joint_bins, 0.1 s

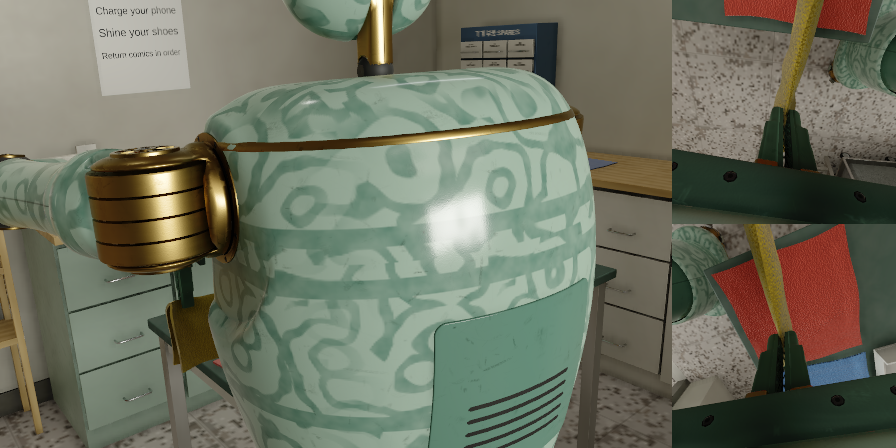R joints 98 18 -109 83 123 -87 -2, 497 -75 200, -1 1 -100, 100 1 -1, 4. L joints 91 24 -97 87 117 -97 4, 495 99 200, 1 0 -100, -100 0 -1, 4. Torso joints 414. Base. Camera -519 376 610, 83 -48 -27, -51 -86 -5

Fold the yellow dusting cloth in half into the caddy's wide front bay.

128 128 128 128 128 128 128 7 128 128 128 127 128 128 128 6 128 128 119 134
